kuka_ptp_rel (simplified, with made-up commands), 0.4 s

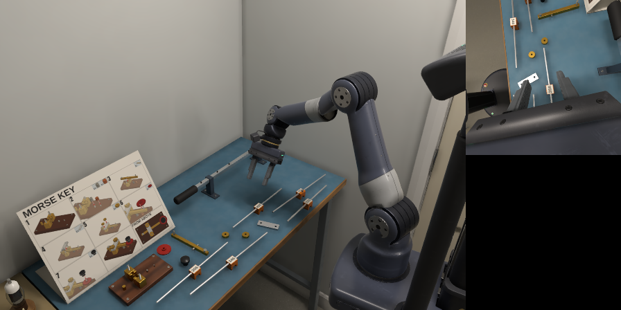R joints 21 35 84 33 72 -122, 512 -53 163, 8 52 -85, 100 -6 6, 51. Torso joints 517. Base. Camera -30 969 994, 45 -72 -54, -85 -52 -2

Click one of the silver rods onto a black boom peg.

PTP_REL {A1 4.53, A2 7.59, A3 -1.94, A4 1.44, A5 -1.68, A6 -1.75}
